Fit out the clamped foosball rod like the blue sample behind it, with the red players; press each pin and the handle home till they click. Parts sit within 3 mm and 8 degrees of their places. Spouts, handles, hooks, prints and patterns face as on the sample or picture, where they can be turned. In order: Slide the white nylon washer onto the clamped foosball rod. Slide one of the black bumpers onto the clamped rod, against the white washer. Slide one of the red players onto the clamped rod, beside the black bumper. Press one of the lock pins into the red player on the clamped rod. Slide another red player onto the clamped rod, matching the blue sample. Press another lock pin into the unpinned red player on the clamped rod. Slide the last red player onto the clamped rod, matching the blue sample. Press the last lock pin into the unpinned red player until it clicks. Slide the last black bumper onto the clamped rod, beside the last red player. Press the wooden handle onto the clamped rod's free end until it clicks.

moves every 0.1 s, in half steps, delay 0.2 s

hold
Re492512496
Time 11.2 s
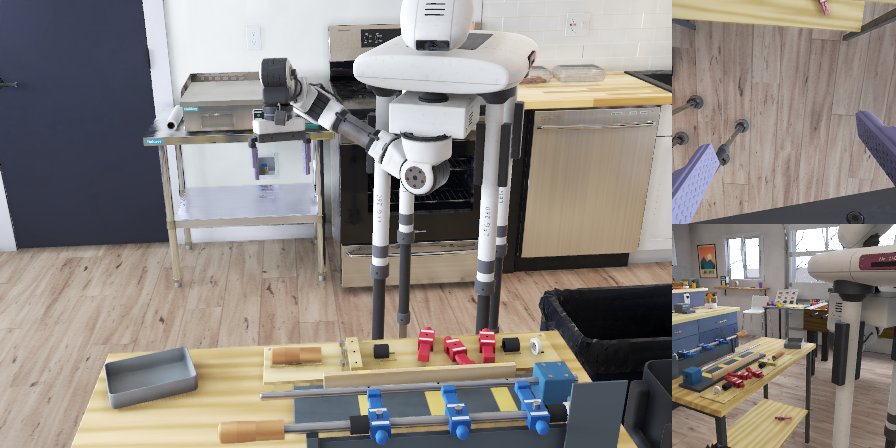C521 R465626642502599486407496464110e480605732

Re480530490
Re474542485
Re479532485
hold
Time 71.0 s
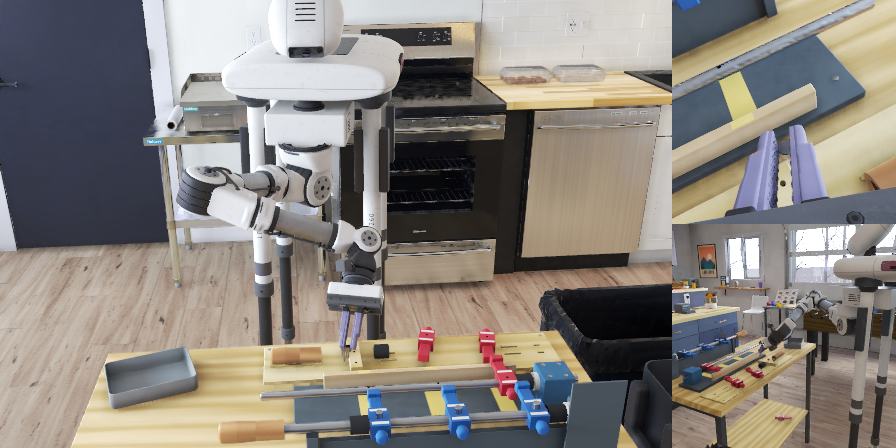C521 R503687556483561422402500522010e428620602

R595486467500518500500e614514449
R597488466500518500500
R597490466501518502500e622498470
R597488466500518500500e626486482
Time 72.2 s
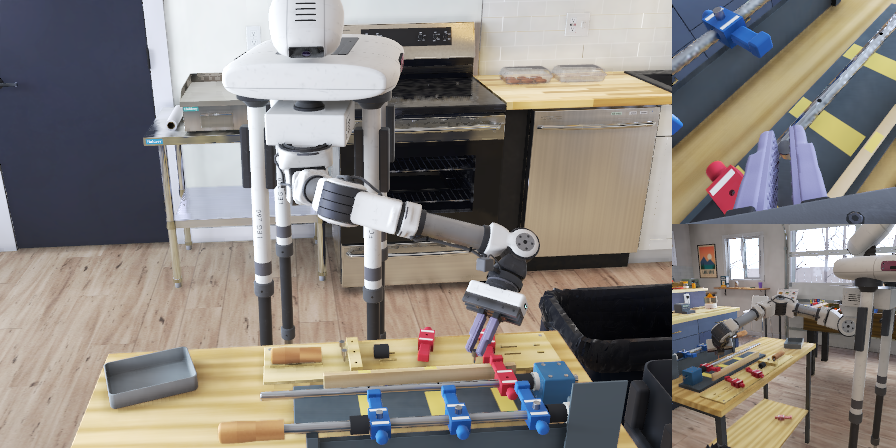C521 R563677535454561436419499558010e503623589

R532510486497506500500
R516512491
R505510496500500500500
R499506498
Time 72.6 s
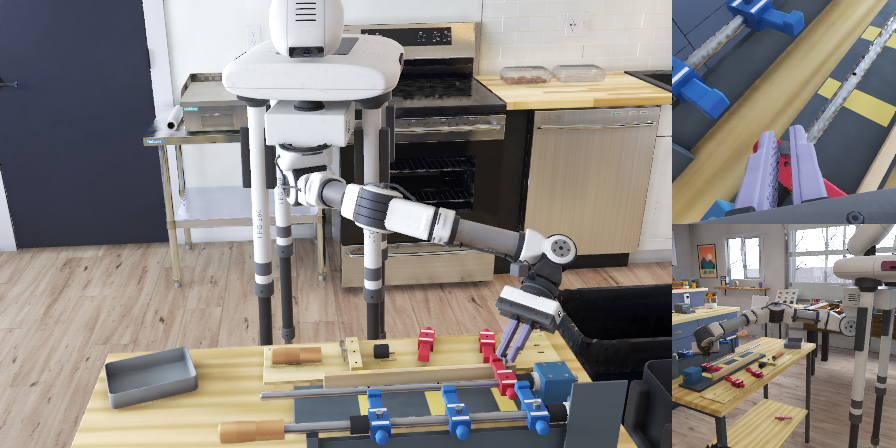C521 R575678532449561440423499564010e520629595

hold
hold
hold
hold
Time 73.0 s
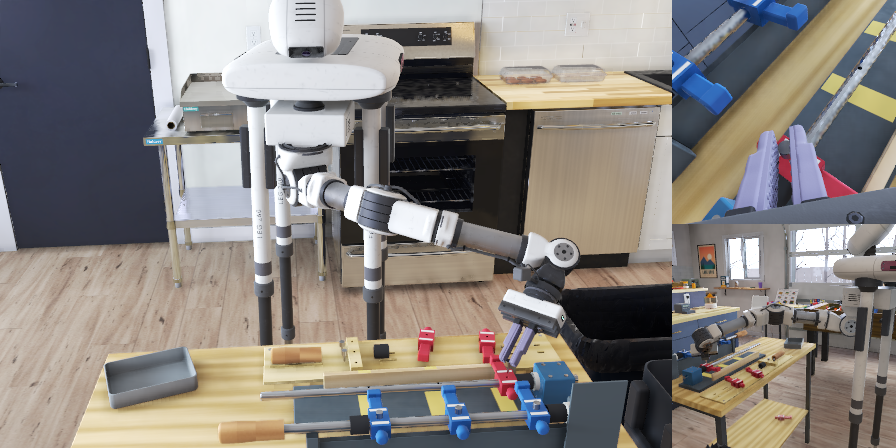C521 R575679531449561440423499564010e521630595

R500502500
R498506501499502498500
R498510501497502500500
R500512500
R500512500
R500512500
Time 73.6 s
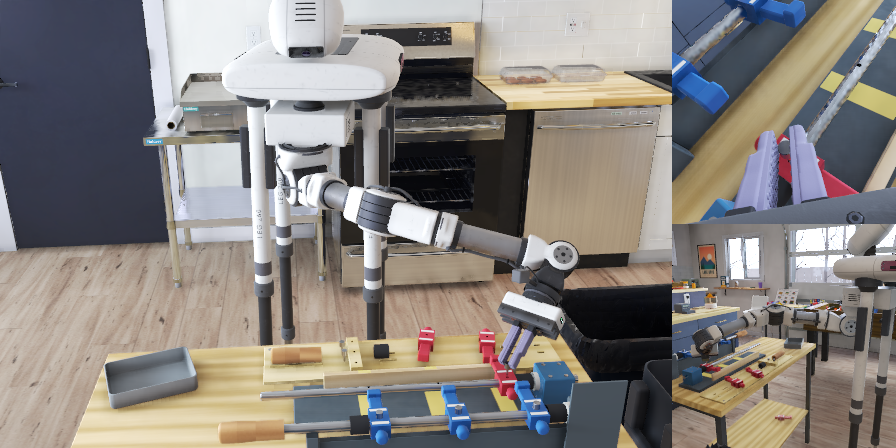C521 R575681531448561440424500565010e521631595

R500510500499500498500
R500508500
R500508500
hold
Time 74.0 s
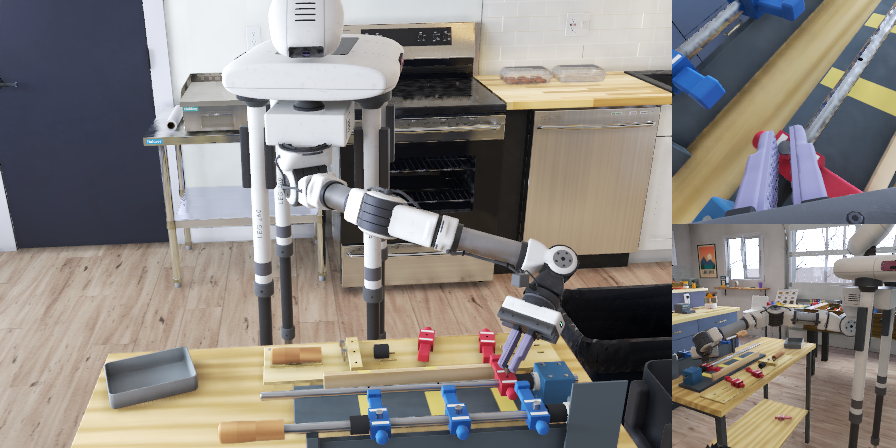C521 R575683531449560439424501565010e521632595

hold
R500504500
hold
R500510500
R500516500
R500526500
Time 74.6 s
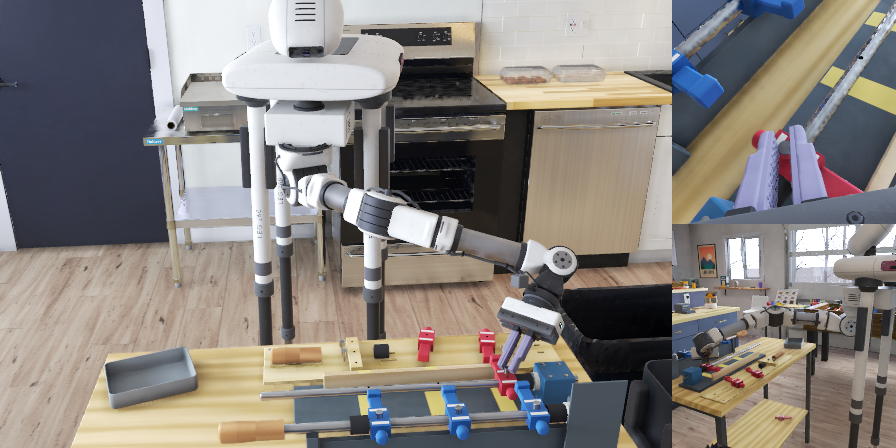C521 R575684531449560439424501565010e521633595

R500532500
R500536500
R500534500
R500530500504500499500
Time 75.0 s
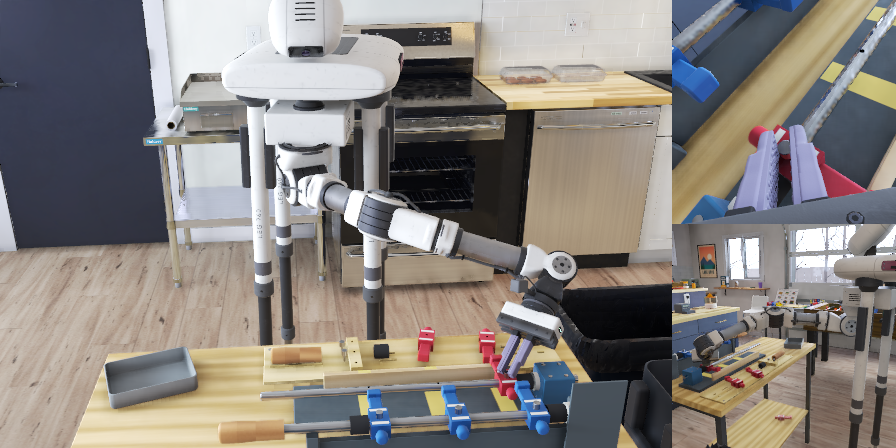C521 R575686531448559438424502565011e521635595

hold
hold
R500522500
R500514500
R500506500
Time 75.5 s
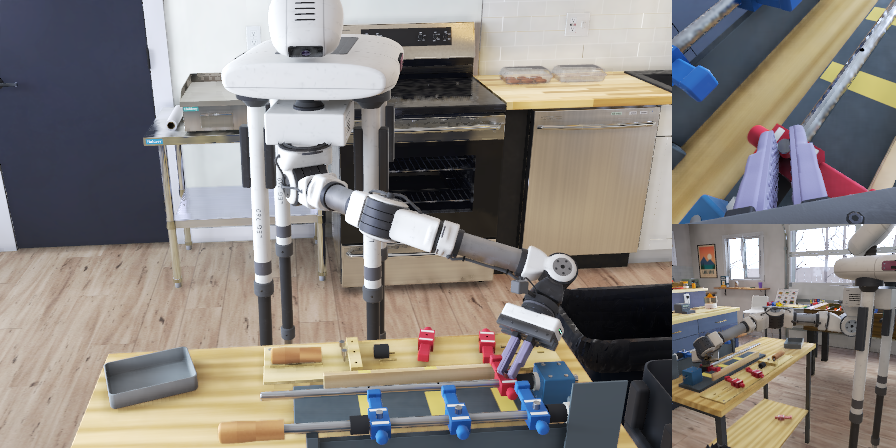C521 R575686531448559438424502565011e522635595

R500500500
R500498500
hold
hold
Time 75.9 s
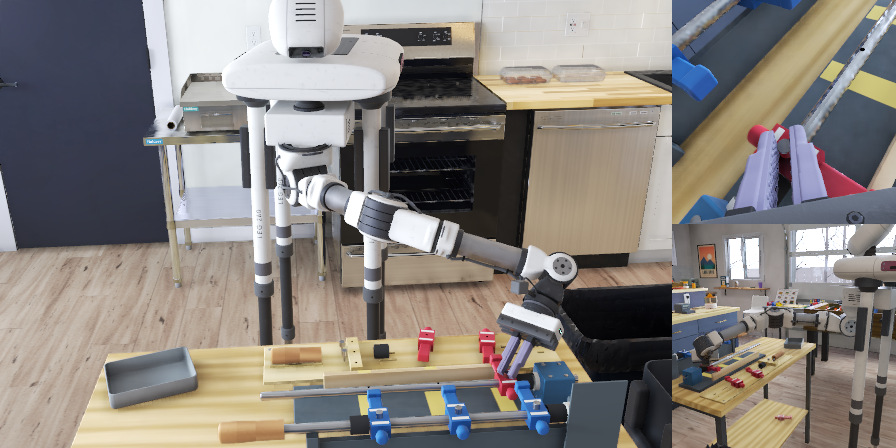C521 R575686531448560439424501565011e521634595

R500498500500500500534
hold
hold
hold
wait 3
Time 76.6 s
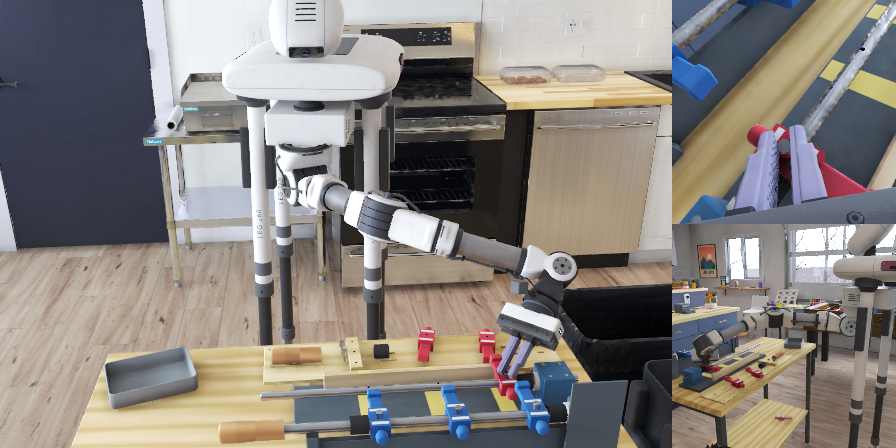C521 R575686531448561439424501565013e521634595

hold
hold
hold
R501496502
R502490503
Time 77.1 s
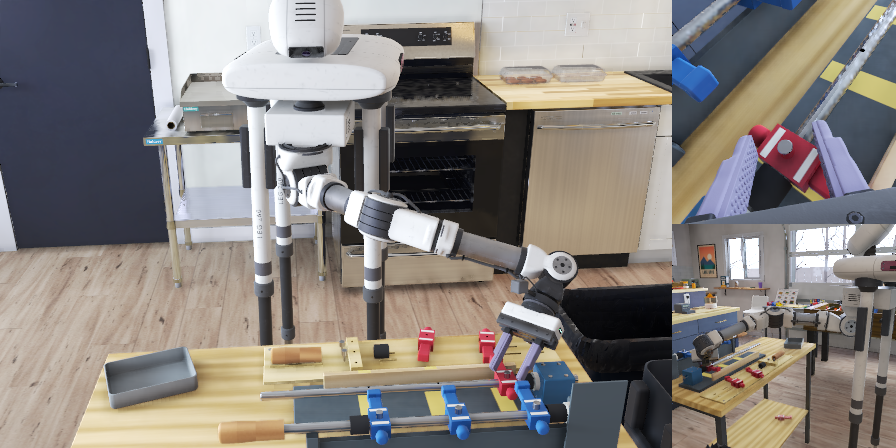C521 R575686531448561439424501565045e521634595

R505484506503494500500
R506480508503486500500
R506478511506476501500
R507480517511466502500
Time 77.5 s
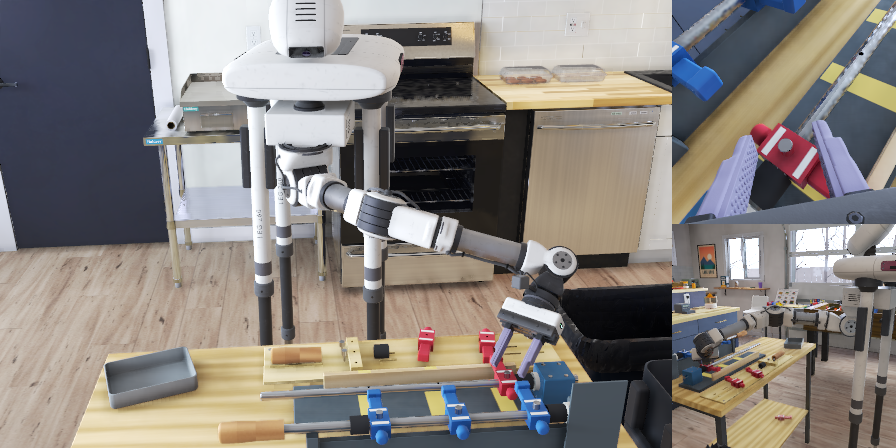C521 R576683532451561438421500561045e519631594

R509486518515454504500
R508494521517442503500
R508500521518438501500
R508502524520436503500
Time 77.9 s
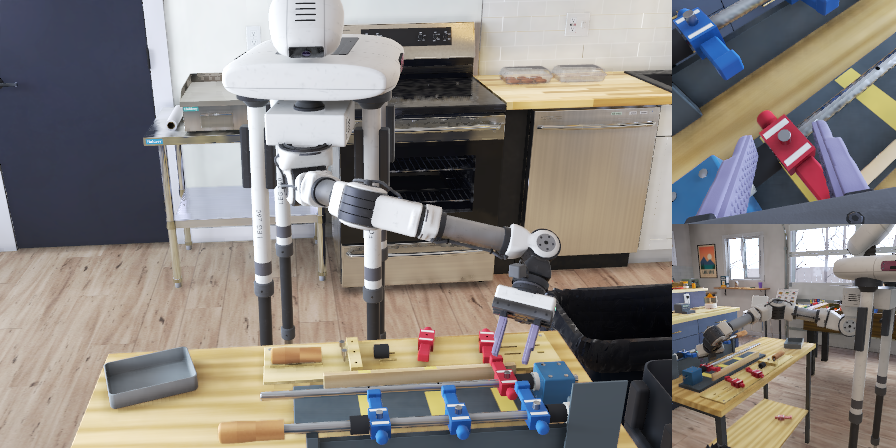C521 R578680536472567431405493531045e506624590

R509504526518436504500
R507506527520436503500
R507504527520434503500
R506504528520434503500
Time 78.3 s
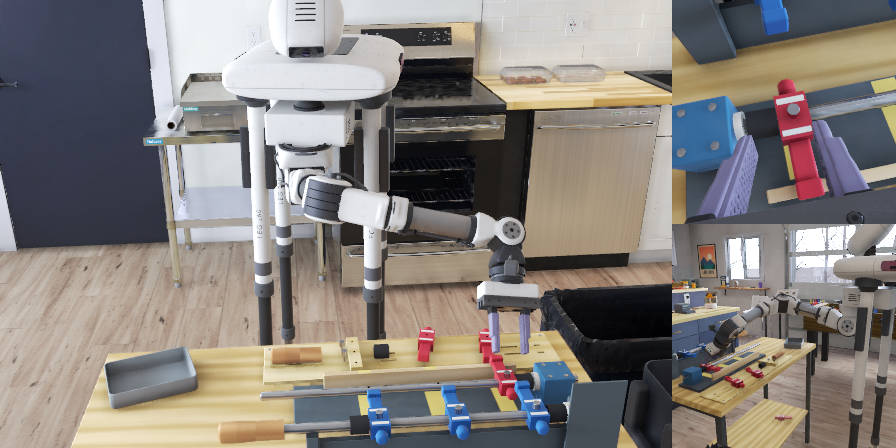C521 R580681542503576435402489482045e489620587

R505506531520436503500
R507506532520436503500
R507506532518434504500
R504506532516434505500
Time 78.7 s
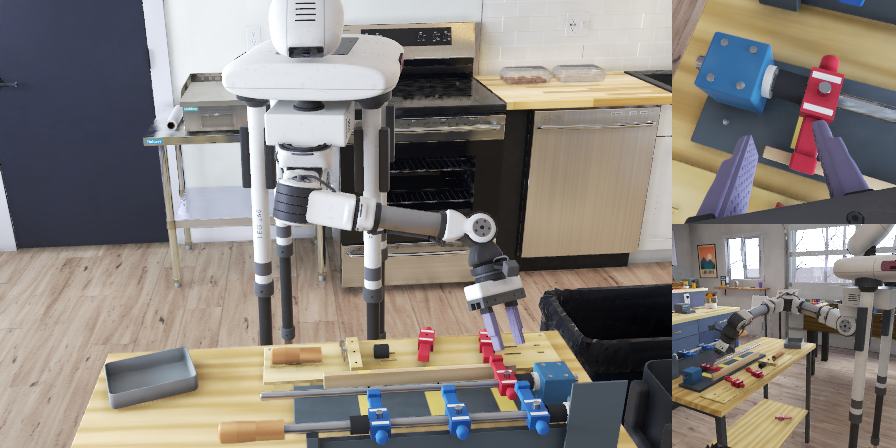C521 R581682547526584451419491442045e478621586

R501506532513436508500
R500506530510436510500
R497506530504434512500
R497506530498434514500
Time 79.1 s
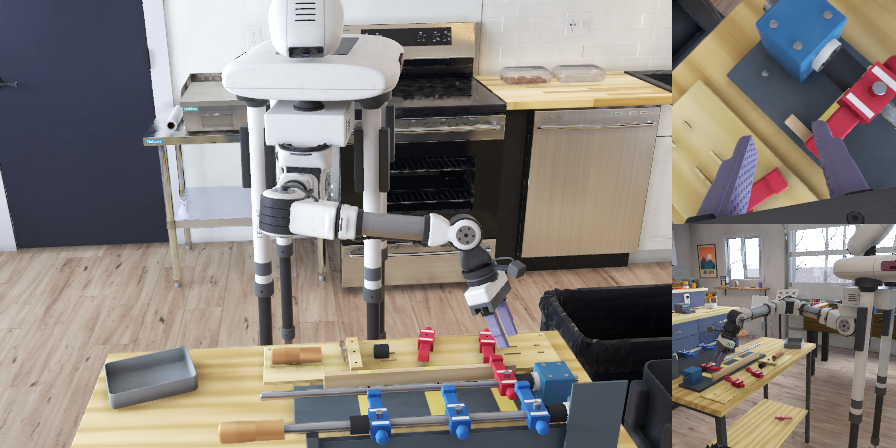C521 R581683554538589477456496410045e470626585

R496506528493434515500
R496506528490434517500
R495508526490434517500
R495508526490434517500
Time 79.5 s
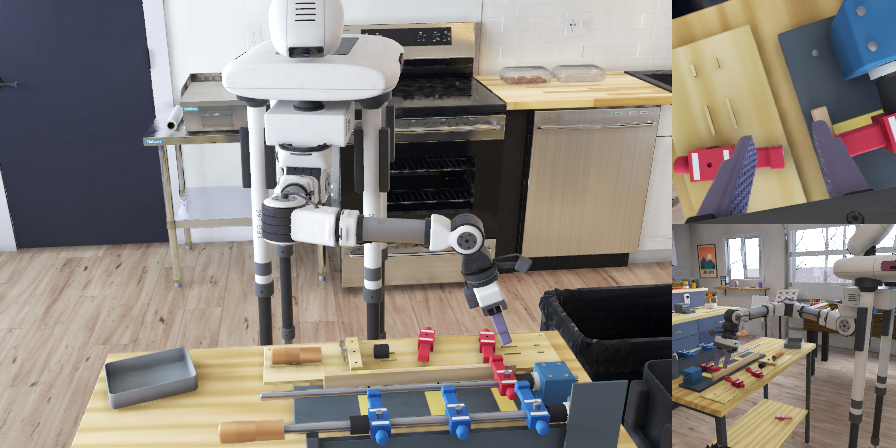C521 R580684561534594495510491401045e472630584

R492510526490434517500
R492510526490436517500
R493510525492436516500
R493510525492434516500
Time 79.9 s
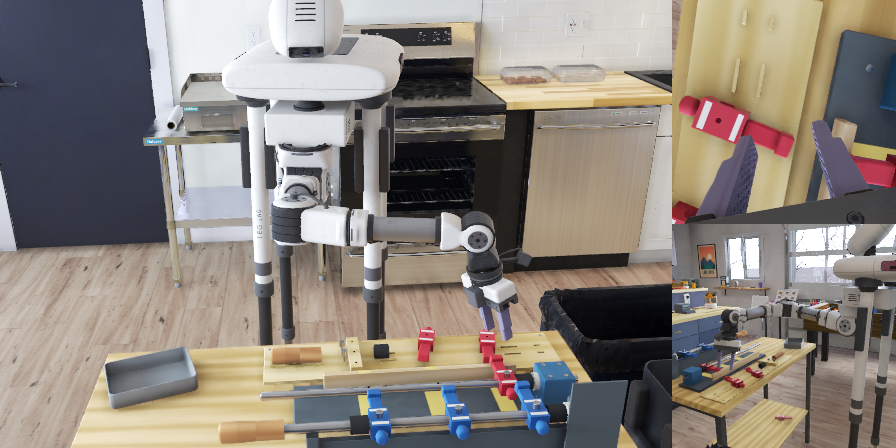C521 R579686567522598502557489419045e477630584

R492510523491434514500
R493510520489436516500
R494508519491442514500
R496508518492452513500
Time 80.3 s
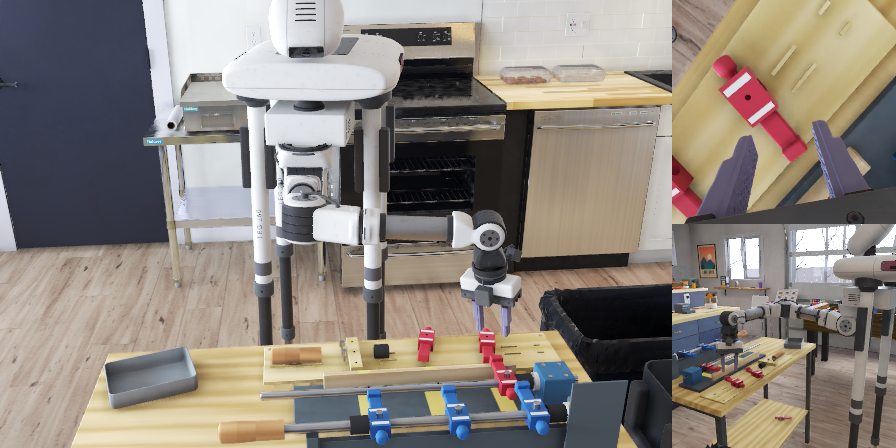C521 R577688572511599503587492451045e481630584

R495506514496464511500
R496504508498474507500
R498502504498484504500
hold
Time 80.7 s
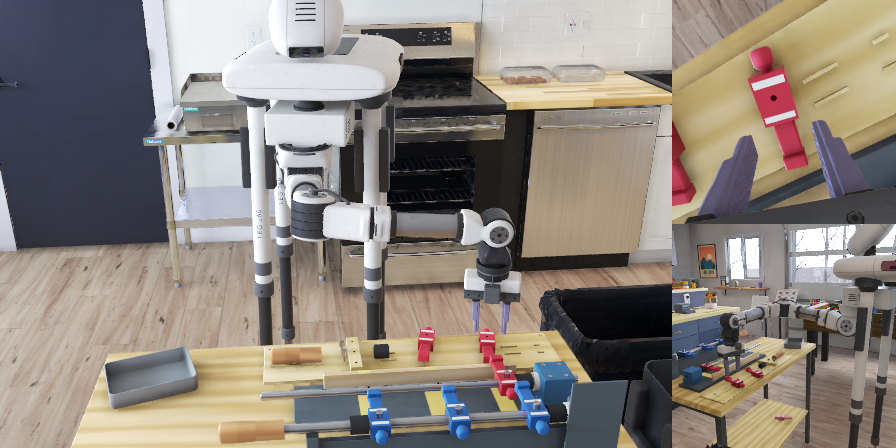C521 R576690575501600500598499482045e485629585

hold
hold
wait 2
R500510500
R500520500
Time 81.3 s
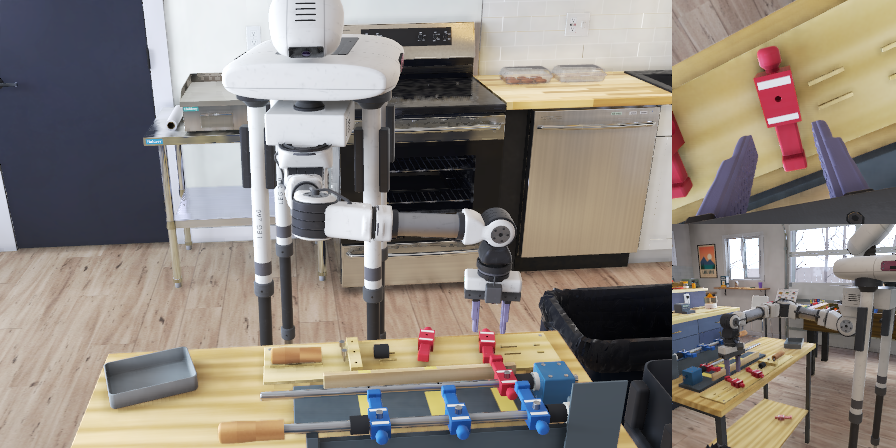C521 R576690575500600499599500487045e486628585

R501534502
R501542502
R500542500
R502534499
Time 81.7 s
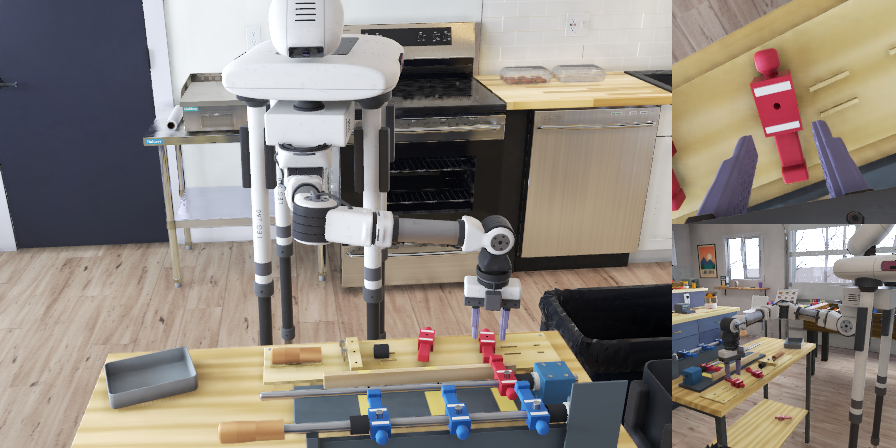C521 R576695575500600499599500487045e486630585

R499524498
R499514498
R500506500
hold
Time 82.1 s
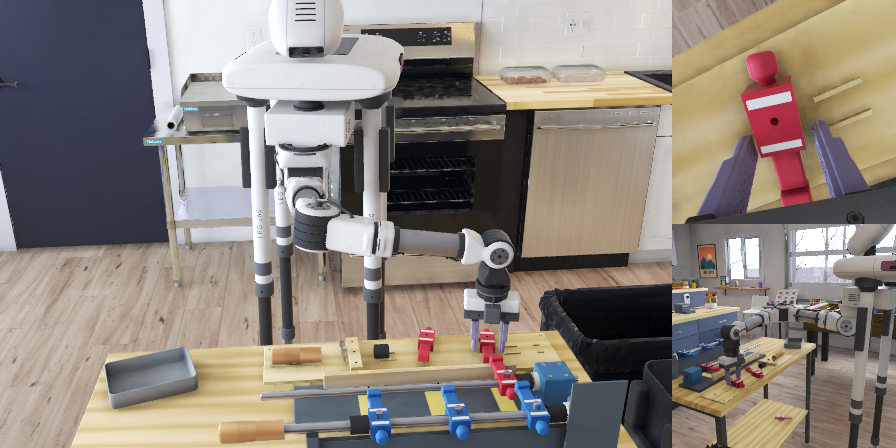C521 R576702575500600499599500487045e487634584

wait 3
R500500500500500500479
hold
R499498498
hold
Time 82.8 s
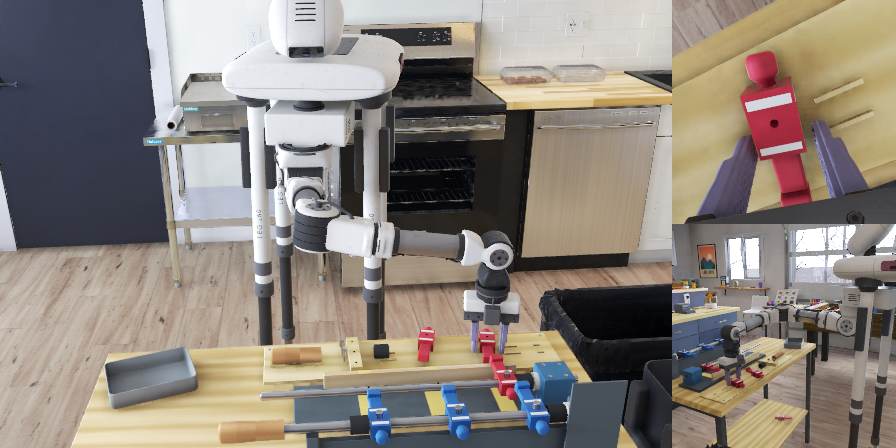C521 R576702575500600499599500487042e487635584

hold
hold
hold
R501500502500500500490
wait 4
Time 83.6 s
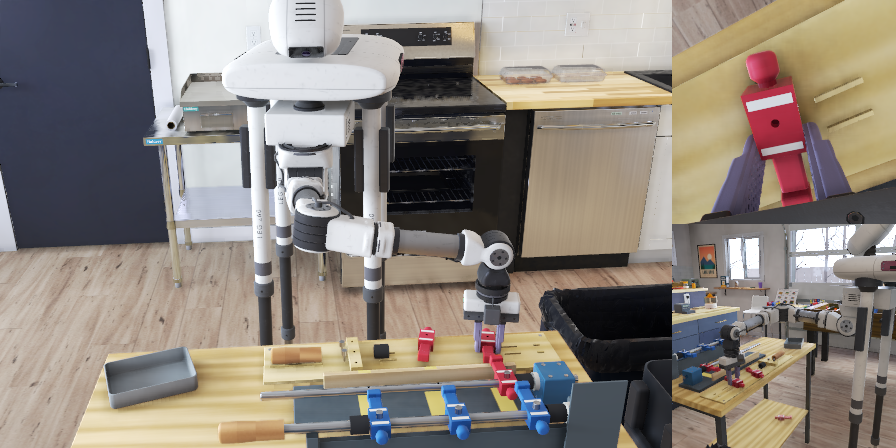C521 R576702575500600499599500487031e487634584

hold
R499494498
R497486500
R494472499500504500500
R488460497500510500500
R473446490500520500500
R457438485500528500500
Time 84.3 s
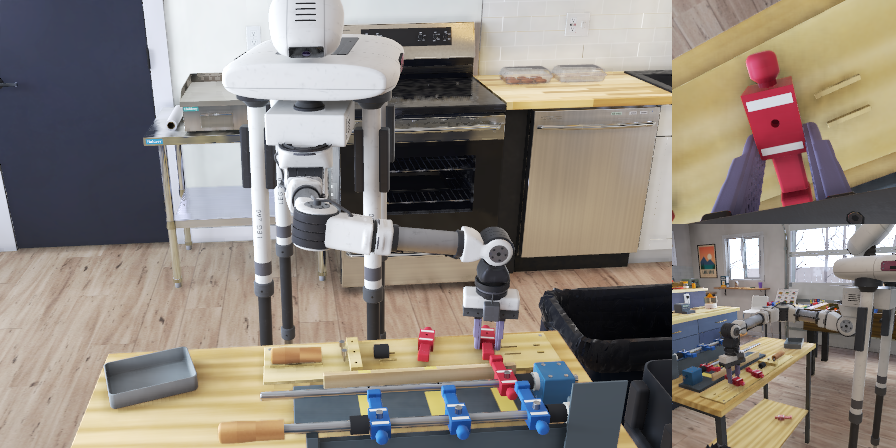C521 R576699575500600499599500485031e486633584

R437436479500540500500
R422440475501552502500
R411446471501558502500
R406452470501562502500
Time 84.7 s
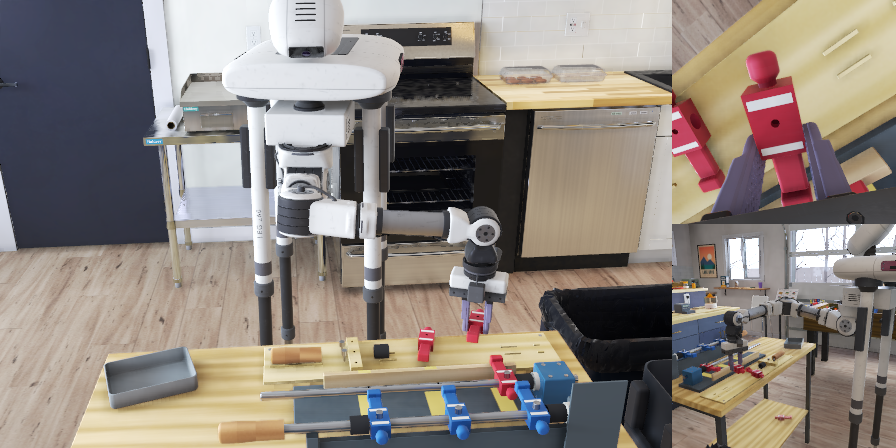C521 R564685571500600499592500460031e473623585

R403458470500564503500
R403462470498566501500
R400470469498566501500
R397480469501568502500
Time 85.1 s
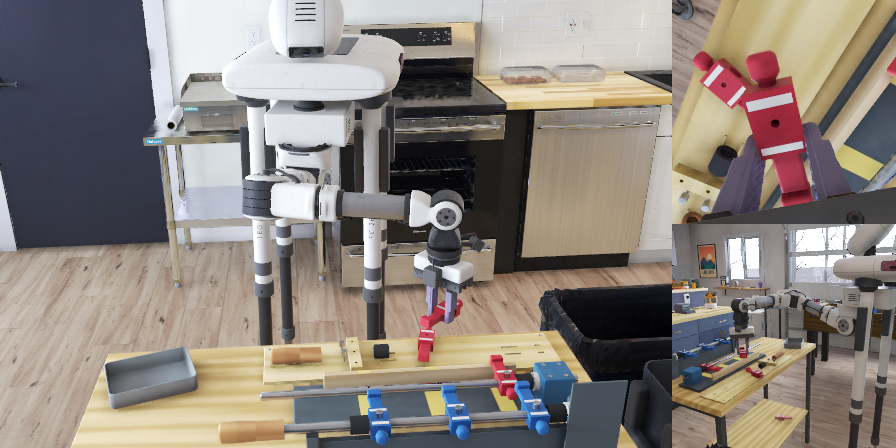C521 R547676566499600499568500427031e459618589

R396486467501568502500
R396492467501568502500
R396496467500568503500
R396498467500570503500
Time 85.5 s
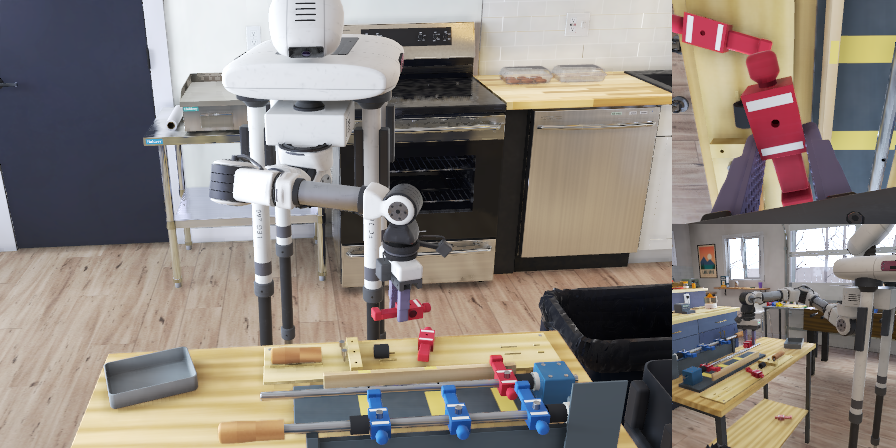C521 R522671558498600500517500401031e439612598

R396500467500570500500e441518531
R396502467500568500500e444526529
R396510467501568502500e453514530
R399516468501568502500
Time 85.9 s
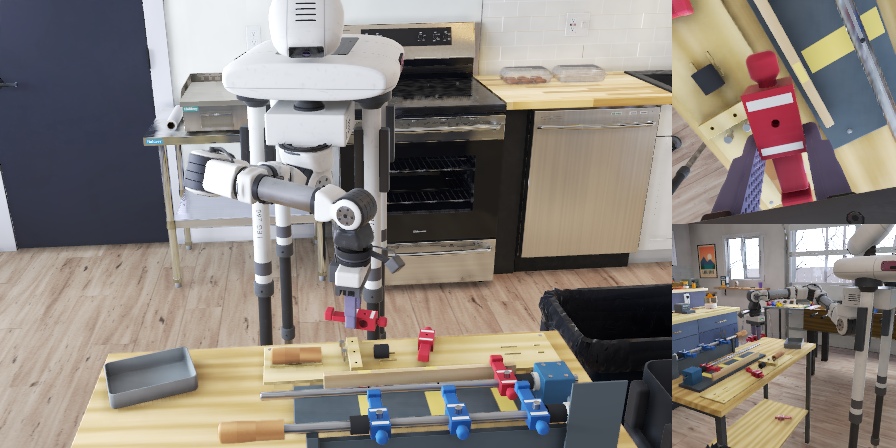C521 R499670551499600501465500406031e426614605

R400526469501568502500
R400534469501566502500
R403540470501564502500
R409544470500562503500
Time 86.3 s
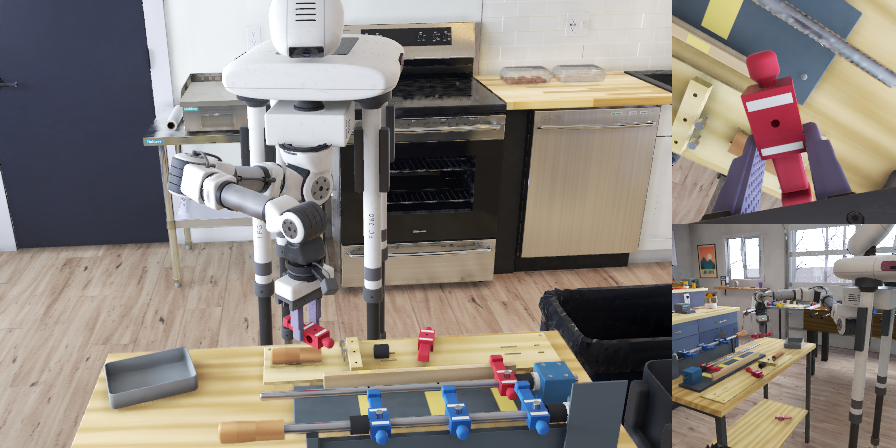C521 R479674544499600503428501431031e419615610

R417548469500556503500
R431550467501548502500
R451548467500538500500
R469540468498526501500
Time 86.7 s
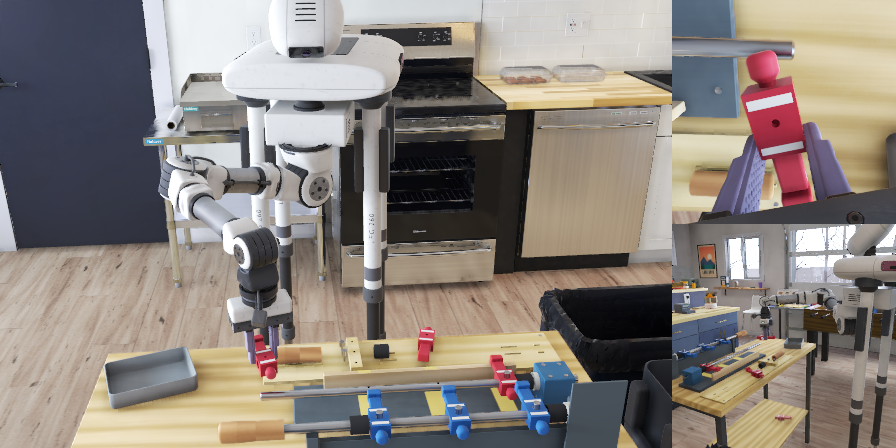C521 R458685537499600504403500475031e414620613

R490530473498514501500
R505522479
R511512487
R508504494500500500500
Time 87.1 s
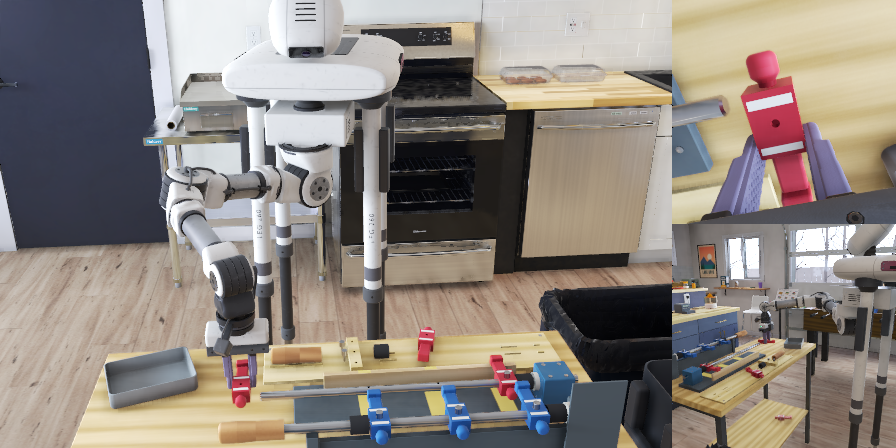C521 R452693530500600504400500492031e416625610

R505500496
hold
hold
hold
